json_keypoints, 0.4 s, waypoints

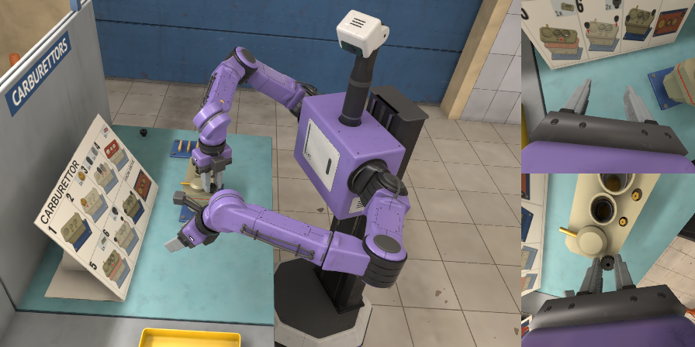R 484 36 145, 0 1 -100, -98 -21 0, 24. L 606 172 114, 44 -47 -77, -73 -68 0, 60. Base. Camera 737 890 929, -33 -70 -64, -93 36 8
{"right": {"points": [484.2, 35.4, 265.0, 505.5, 40.7, 144.9, 462.3, 31.4, 145.0]}, "left": {"points": [554.0, 227.7, 206.0, 577.1, 144.4, 113.6, 635.8, 198.9, 113.8]}, "base": [0.0, 0.0, 0.000]}

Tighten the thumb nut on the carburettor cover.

{"right": {"points": [485.3, 35.7, 265.9, 496.3, 24.8, 145.7, 471.7, 47.3, 146.1]}, "left": {"points": [554.1, 227.8, 205.6, 577.1, 144.5, 113.3, 635.9, 199.1, 113.5]}}
